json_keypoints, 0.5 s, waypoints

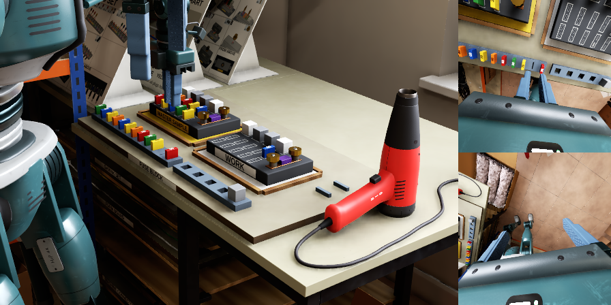R 404 -300 1249, 0 0 -100, 0 -100 0, 110. L 169 400 935, -1 0 -100, 78 -63 -1, 18. Base. Camera 700 -1094 1491, -24 89 -40, 96 26 1
{"right": {"points": [404.3, -299.6, 1369.0, 404.3, -234.6, 1249.1, 404.3, -364.6, 1249.0]}, "left": {"points": [170.4, 400.7, 1055.3, 183.9, 388.2, 935.3, 154.5, 412.0, 935.4]}, "base": [0.0, 0.0, 0.000]}

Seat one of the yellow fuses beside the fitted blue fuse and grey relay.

{"right": {"points": [404.3, -299.3, 1368.8, 404.4, -234.3, 1248.8, 404.4, -364.3, 1248.8]}, "left": {"points": [132.6, 402.7, 983.3, 145.6, 390.1, 863.2, 116.2, 413.9, 863.4]}, "base": [0.1, 0.1, 0.000]}
